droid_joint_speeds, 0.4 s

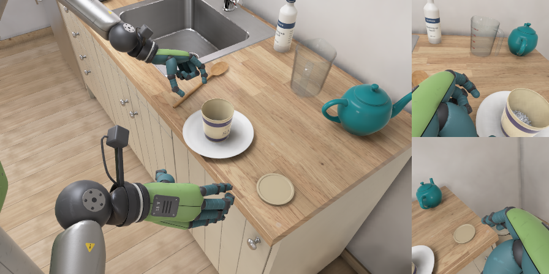R joints 70 34 -74 130 27 -78 129, 496 29 1107, 26 72 -64, 94 -34 -1, 96, tips 15 -18 120, 21 108 123, 4 112 122, -13 113 118, -28 110 98. L joints 3 105 -31 122 11 -19 147, 497 404 1025, 45 -54 -71, -79 -61 -3, 43, tips 15 -6 121, 15 -86 121, 6 -44 74, -10 -40 67, -21 -39 59. Camera 498 -331 1630, 3 67 -74, 100 -4 0

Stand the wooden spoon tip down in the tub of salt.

[0.00, 0.00, 0.00, 0.00, 0.00, 0.00, 0.00, 0.00, 0.000, 0.000, 0.000, 0.000, 0.000, 0.000, 0.000, 0.000, 0.000, 0.000, 0.000, 0.000, 0.000, 0.000, 0.000, -0.30, 0.14, 0.17, -0.39, 0.12, 0.72, -0.60, 0.79, 0.003, -0.026, -0.020, 0.004, 0.025, -0.014, 0.000, 0.000, 0.000, 0.000, 0.000, 0.000, 0.000, 0.000, 0.000]
